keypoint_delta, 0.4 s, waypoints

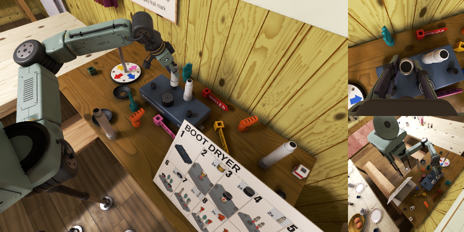R 10 480 571, 42 88 22, 45 0 -89, 33. Base. Camera 647, 1 82 57, 100 -2 0

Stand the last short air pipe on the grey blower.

R500519500505500489495500509 B500500500
